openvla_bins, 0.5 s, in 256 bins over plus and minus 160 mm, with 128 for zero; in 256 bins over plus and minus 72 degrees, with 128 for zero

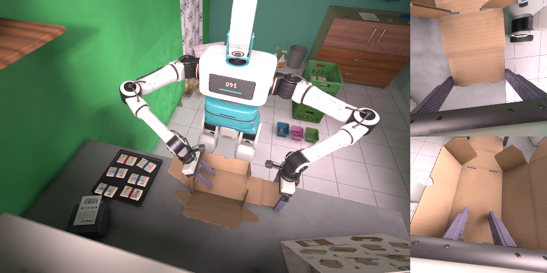R 29 199 966, 56 65 52, -24 73 -64, 50. L 320 259 928, -2 66 75, 24 -73 64, 127. Base. Camera 878, 2 -66 -75

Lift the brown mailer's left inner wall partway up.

129 128 128 128 128 128 100 125 120 119 128 130 126 236 128 128 128
